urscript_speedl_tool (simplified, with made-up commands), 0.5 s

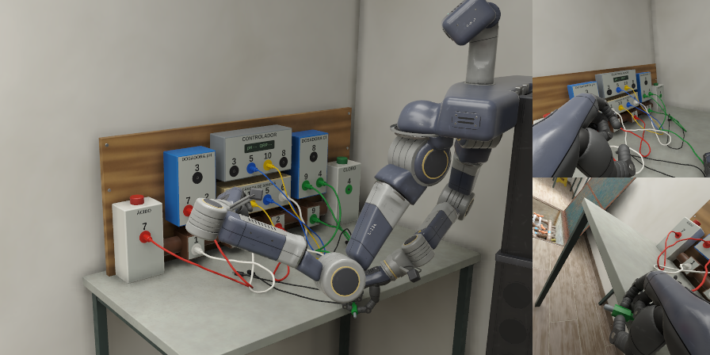R 241 784 1550, -28 96 -4, -96 -28 -5, 2, tips 19 36 106, 18 60 108, 6 45 63, -10 42 56, -22 41 51. L -25 475 1405, 49 66 57, 22 54 -81, 13, tips 17 -27 106, 17 -67 107, 6 -43 74, -10 -40 66, -22 -39 60. Base. Camera 769, 0 26 97, 100 -1 0

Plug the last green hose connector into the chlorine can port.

right: speedl(in_tool([-0.081, 0.015, -0.131, 0.10, -0.06, 0.40]), a=5)
right: rq_move(255)
right: set_thumb([-0.005, -0.020, 0.021])
right: set_index([-0.006, 0.018, 0.023])
right: set_middle([0.000, 0.002, -0.004])
right: set_ring([0.000, 0.002, -0.002])
right: set_little([-0.001, 0.002, -0.003])
left: speedl(in_tool([0.000, 0.000, 0.000, 0.00, 0.00, 0.00]), a=5)
left: rq_move(221)
left: set_thumb([0.000, 0.000, 0.000])
left: set_index([0.000, 0.000, 0.000])
left: set_middle([0.000, 0.000, 0.000])
left: set_ring([0.000, 0.000, 0.000])
left: set_little([0.000, 0.000, 0.000])
set_base([0.000, 0.000, 0.000])
